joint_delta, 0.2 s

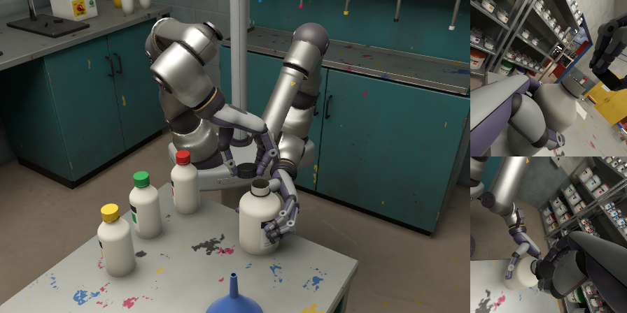R joints -7 30 51 16 85 -82, 549 -221 213, 18 1 -98, 10 99 3, 34, tips 16 26 137, 25 77 138, 5 77 138, -14 71 134. L joints -42 51 107 16 -47 56, 561 -203 78, 29 -92 -26, -95 -30 0, 78, tips 17 -5 137, 27 -100 138, 5 -99 138, -16 -100 134. Camera 1263 -525 725, -79 31 -53, 37 93 -1

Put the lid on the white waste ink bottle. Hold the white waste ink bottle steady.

R487522478499533491485t505534489i498477493m500488496r499501500 L500500500499500501485t501463496i499519501m500512499r500507500
